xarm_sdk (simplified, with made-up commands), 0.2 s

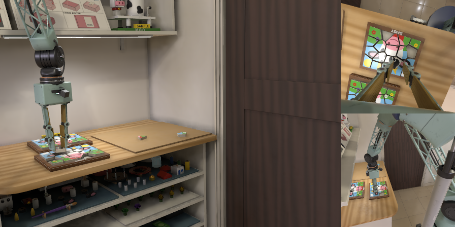R 518 445 67, 0 0 -100, -100 -9 0, 36. Base. Camera 8 -885 425, 62 76 -18, 77 -64 -3
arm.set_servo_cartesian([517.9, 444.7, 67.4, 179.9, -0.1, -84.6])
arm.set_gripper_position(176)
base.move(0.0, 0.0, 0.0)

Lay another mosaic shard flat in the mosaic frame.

arm.set_servo_cartesian([517.9, 444.7, 61.4, 180.0, -0.1, -84.7])
arm.set_gripper_position(0)
base.move(-0.1, 0.0, 0.0)
